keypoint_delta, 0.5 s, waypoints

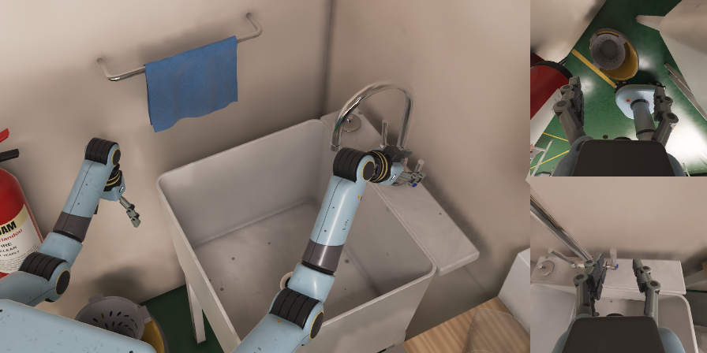R 323 1177 1038, 66 57 49, 54 9 -83, 47. L -399 1443 1095, -3 100 -9, 95 0 -32, 104. Camera 2196, 0 76 65, 100 1 0

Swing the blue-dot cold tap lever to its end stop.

R516539528510502485491499513 L500501499500499502500499502
